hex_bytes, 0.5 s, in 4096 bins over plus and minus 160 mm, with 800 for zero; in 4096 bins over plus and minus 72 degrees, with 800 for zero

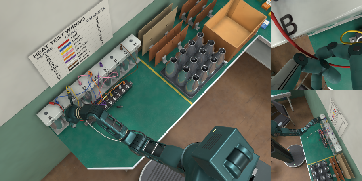R -349 1330 401, -46 88 8, 87 47 -14, 13, tips 0 29 104, 6 4 132, -6 4 133. Base. Camera 1505, 1 92 39, 100 -1 0

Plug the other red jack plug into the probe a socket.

6EA70D5BD7FD7B4769FFF80080180C800800800800800800800800800
